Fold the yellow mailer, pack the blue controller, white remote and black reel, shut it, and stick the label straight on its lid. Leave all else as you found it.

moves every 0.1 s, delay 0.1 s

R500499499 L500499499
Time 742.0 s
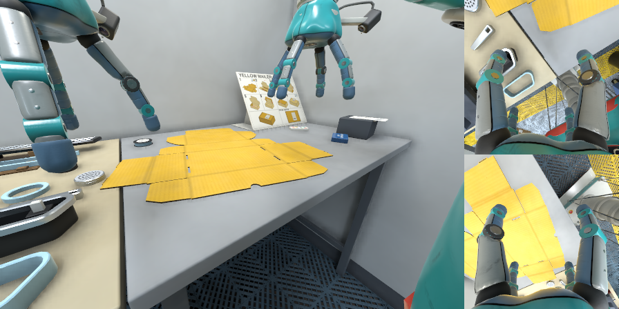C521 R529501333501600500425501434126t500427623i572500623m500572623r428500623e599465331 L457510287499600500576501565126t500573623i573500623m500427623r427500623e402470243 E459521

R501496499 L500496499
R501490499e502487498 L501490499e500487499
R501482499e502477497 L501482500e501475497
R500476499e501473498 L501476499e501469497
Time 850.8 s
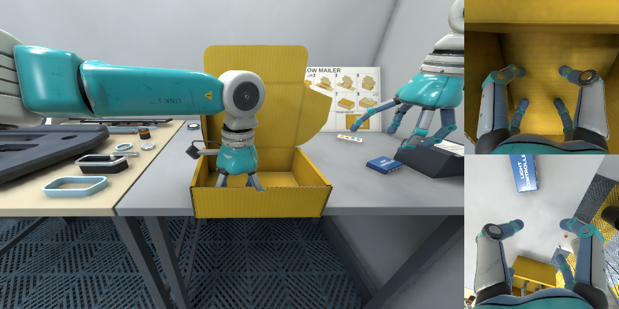C529 R585535332500599511454509412076t500455623i545500623m500545623r417500615e626476268 L497565322500600500429500570071t500543623i540500623m500459623r460500623e431503293 E500529

Rr495500498 Li503500501m500500499r499500500
Rr495500498 Lt500495499i495500500m500507499r506500499
R498500514500499500500r496500498 Lt500492499i490500498m500512498r510500498
R495501539r496500498 L498510498t500491499i489500498m500511498r511500498
R491501545500498500500r496500497 L499510498i491500499m500505499r508500499
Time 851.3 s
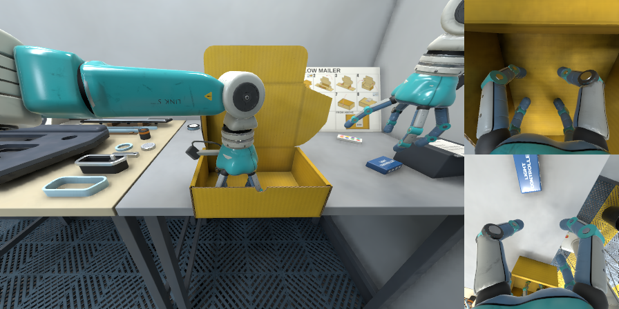C529 R585536340499599511454509412076t500455623i545500623m500545623r409500611e622478273 L496565322499600500429499570058t500539622i537500622m500468622r466500622e431504293 E500529

R489501531r496500497 Lt500496500i496500500m500499500r500500501
R485500514r496500497 Lt500498500i502500501m500496501r496500501
R477499504 Lt500499501i503500502m500495502r495500502
R477499499r496500497 Lt500500501i504500502m500494502r494500502
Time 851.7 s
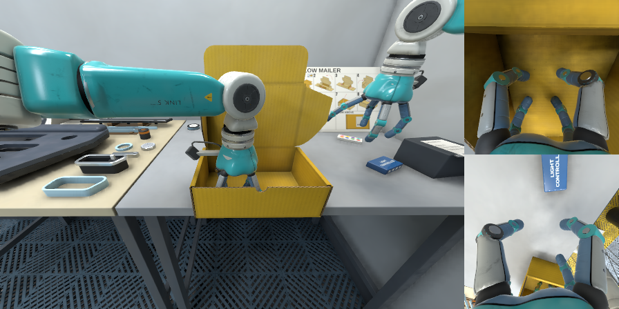C529 R578536348499599511456509411076t500455623i545500623m500545623r406500610e614480280 L496565322499600501429498570057t500539622i533500621m500469621r469500621e431504293 E500529

R484499495r496500497 Li505500502m500493502r493500502
R493499488500498500500r496500497
R498498478500497499500 Lt500501501i506500502
R498497472500497499500 Lm500493502
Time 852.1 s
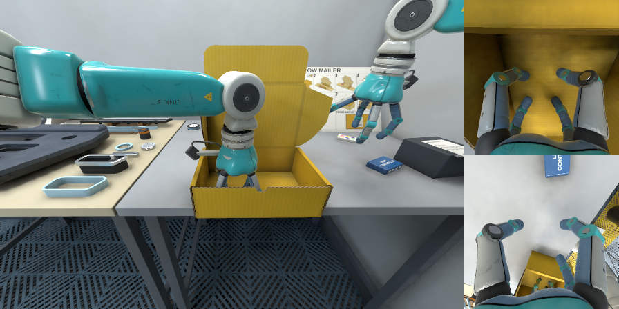C529 R573536343500599511458510410076t500455623i545500623m500545623r402500606e616479279 L496565322499600501429499570058t500539622i533500621m500468621r468500622e431504293 E500529

R496497470499496500500e514493488 Lr493500502
R490497472499496500500 Lr493500501
R481497475500496500500 L500510498
R473498480500498500500
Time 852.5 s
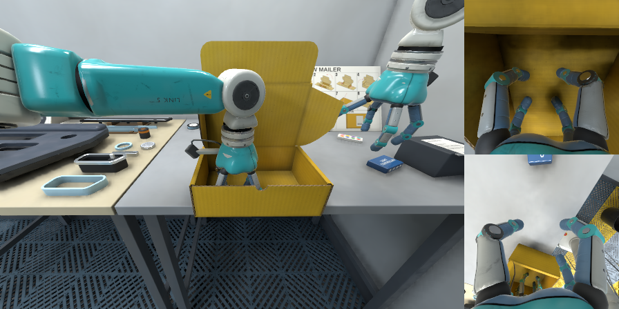C529 R570534332500599511462510408076t500455623i545500623m500545623r403500607e620476275 L496564322499600501429499570058t500539622i533500622m500467622r467500622e431503293 E500529

R465499485499502501500 L500510498499500499500m500493501
R459500493499506501500r495500496
R457501501500510501500r494500495 Lr495500501
R464502507500512501500r494500494
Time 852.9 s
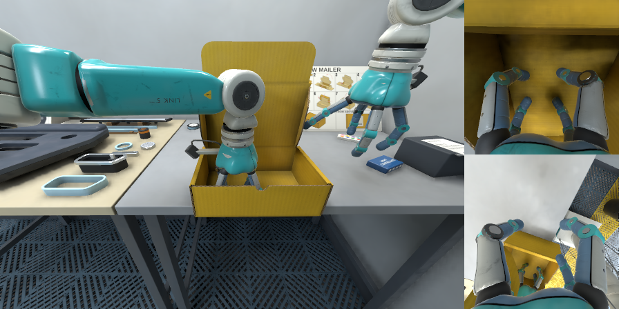C529 R555534327500599510456509411076t500455623i545500623m500545623r405500609e616478279 L496565322499600501429499570059t500539622i533500622m500466622r465500622e431503293 E500529

R474501511500511502500r496500496
R484501517500509501500
R489502524500508501500r496500495
R493502522500506501500 Li506500501
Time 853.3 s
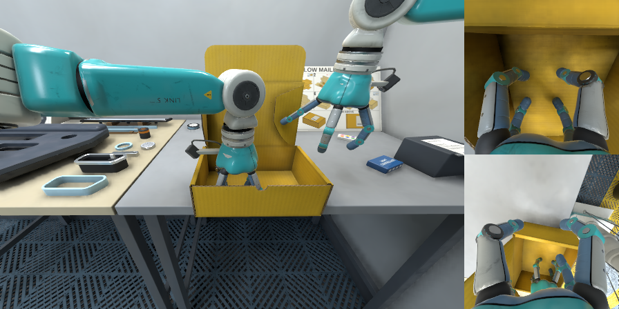C529 R545535333500599511442509419076t500455623i545500623m500545623r403500608e606480286 L496565322499600501429498570060t500539623i533500622m500465622r464500622e431503294 E500529

R497500512
Rr495500495
Rr495500495
R501500502
hold
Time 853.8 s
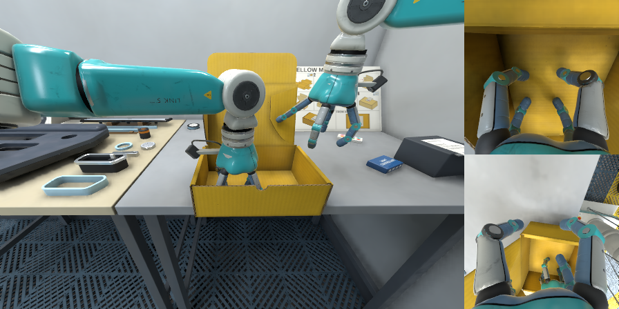C529 R544535337499599511440508421076t500455623i545500623m500545623r404500609e603481288 L496565322499600502428498570060t500539623i534500621m500465621r464500622e431503294 E500529

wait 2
L500500501500500500500
hold
Li504500501
hold
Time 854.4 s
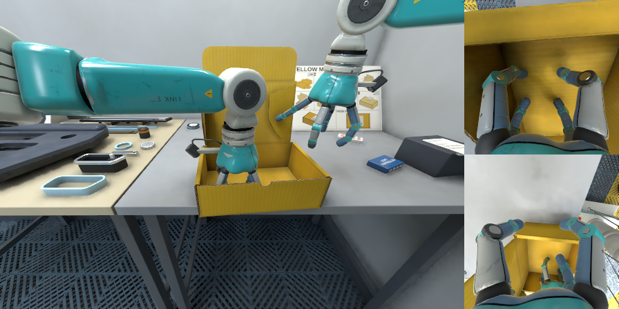C529 R544535337499599511440508421077t500455623i545500623m500545623r402500607e602481288 L497564322499600502428498570063t500540623i537500622m500463622r461500623e431503293 E500529

hold
L500499499
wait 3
L500499499
hold
hold
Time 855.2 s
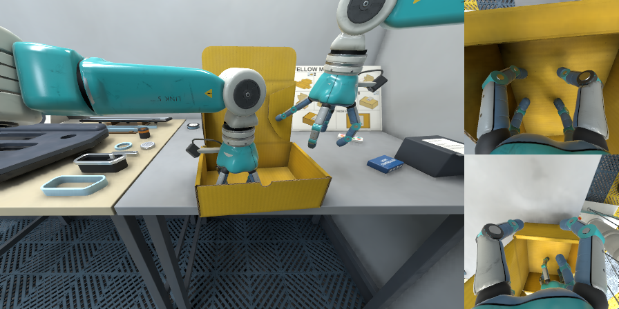C529 R544535337499599511440508421076t500455623i545500623m500545623r402500607e602481288 L497564322499600501428499570064t500540623i538500622m500462622r461500623e431503293 E500529

hold
R506497486500496499500t500494501i512500500m500511500r506500505
R513496474500491499500t500484500i515500500m500515500r548500516 Lt500502500i504500501m500496501r498500500
R523495475500489499500r553500514 Lt500507500i508500501m500492501r493500500
R532494484500489499500r537500506 Lt500511500i512500501m500488501r489500501
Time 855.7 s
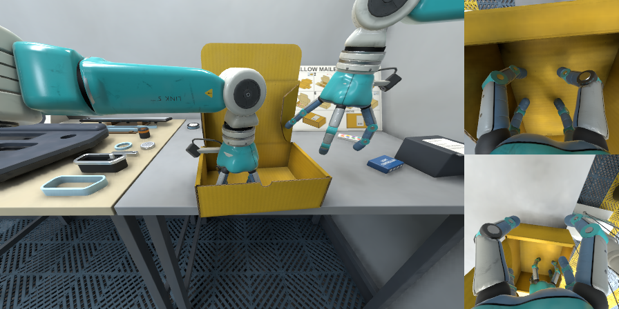C529 R548535330500599511447509416097t500445623i556500623m500556624r427500622e607480285 L497564322499600501428499570067t500541623i539500623m500461623r460500623e431503293 E500529

R542495487500492499500t500497500i503500500r504500500 L499500497499500499500t500510500i512500500m500488500r490500500
R547496483499498500500r491500500 L499496495i511500500m500489500
R535498473499505500500 L500472494i510500500m500493499
R517500464499510501500r495500500 L502446494i504500500
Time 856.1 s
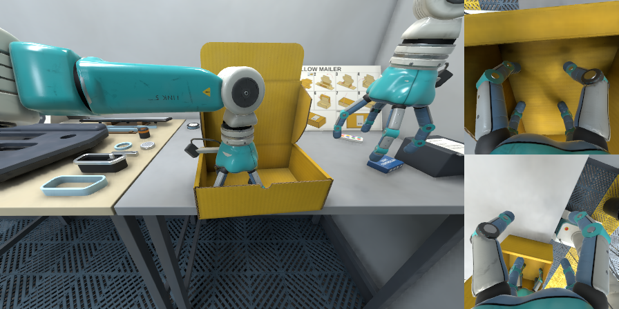C529 R567533321500599510452509413107t500439623i560500623m500560623r442500623e623476271 L497560321500600500428500570091t500552623i553500623m500448623r449500623e429501294 E500529

R499504461499513501500 L501442493i499500500m500499500r499500500
R486509461499514501500 L498453489m500501500
R474513461500513501500 L492466483
R463515463500511501500 L483477478
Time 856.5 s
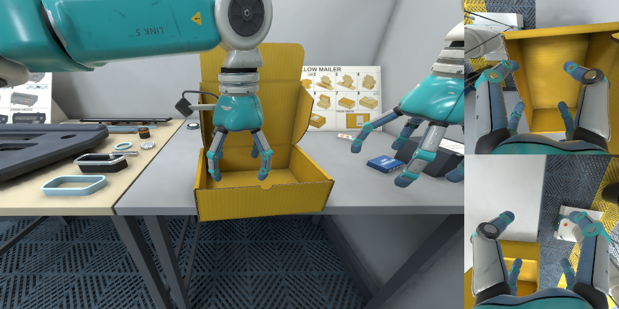C529 R562537305500599510436508424107t500439623i560500623m500560623r440500623e626478267 L496540316500600501428500570091t500552623i552500623m500447623r448500623e426492297 E500529

R455516468501507501500e478521524 L470485478m500501500
R450515475502503501500e467523531 L457489483e456494497
R447514480503501500500 L444492490e444488493
R446515481503501500500 L434492495e436489486
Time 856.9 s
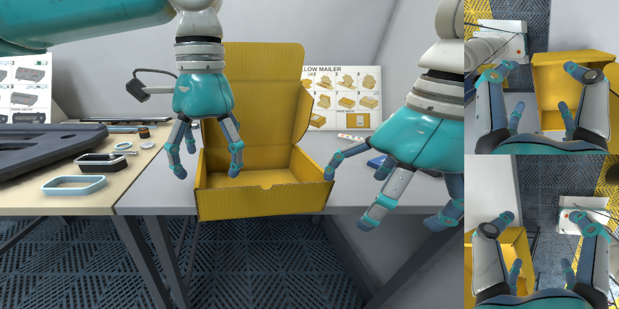C529 R544543295500599513431509428107t500439623i560500623m500560623r439500623e618485276 L482535309500600501428500570091t500552623i552500623m500448623r448500623e414491296 E500529

R446517484503500500500 L430487499e437488480
R447520489503500500500 L431480502
R450525497 L432473505500502501500
R455528503 L437471506
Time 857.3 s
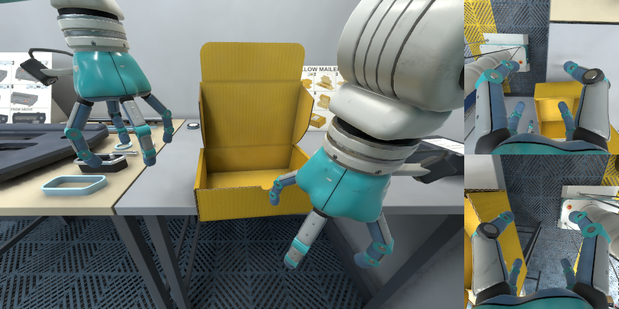C529 R518554290500599517430512429107t500439623i560500623m500560623r439500623e590500289 L448527310500600500429500570091t500552623i552500623m500448623r448500623e381483285 E500529

R469521509 L457477504
R484512516 L478487502
R495505526501500501500 L493494501
R498501534 L498497500
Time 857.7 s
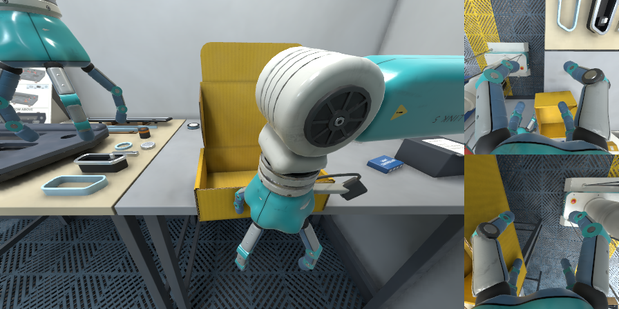C529 R509560295500599517431512429107t500439623i560500623m500560623r440500623e581504290 L436521311500600500429500571091t500552623i552500623m500448623r448500623e372478279 E500529

R499498539
R499498541
R500498541
R499499541
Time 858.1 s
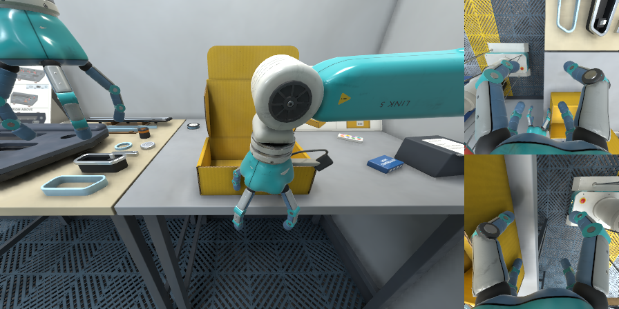C529 R509561312500599517430512429107t500440623i560500623m500560623r440500623e580501292 L436520311500600500429500571091t500552623i552500623m500448623r448500623e372478279 E500529

R499499540500501500500e490491505
R499498539
R499498534
R500498528
